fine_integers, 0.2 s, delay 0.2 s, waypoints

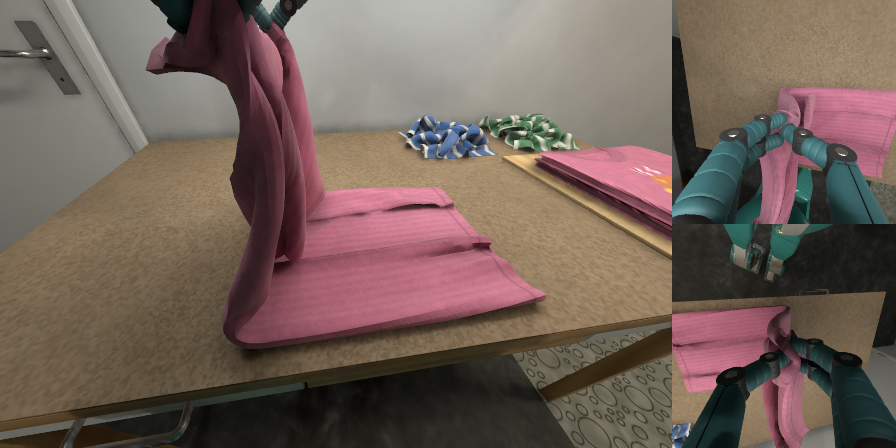R 303 96 1068, -7 18 -98, -38 90 20, 0, tips 0 0 142, 12 12 146, -12 14 145. L 496 172 1070, 1 22 -97, 39 -90 -20, 0, tips 0 5 143, 12 -5 148, -12 -7 143. Base. Head 14 40. Camera 190 21 1055, 74 19 -65, 25 -97 0
30336,9564,106781,6130,-30316,-3001,0,0,-38,14238,1152,1232,14577,-1151,1410,14482,49637,17183,107044,-28669,-5726,-852,0,0,522,14316,1152,-522,14813,-1151,-695,14330,0,0,0,2505,7013

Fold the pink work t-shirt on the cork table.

30296,9569,106780,6129,-30314,-3000,0,0,1472,13301,1152,-375,13890,-1152,272,14051,49633,17219,107047,-28801,-5751,-855,0,0,-1257,13305,1152,1716,13640,-1151,83,14000,2277,-5367,0,2579,7007
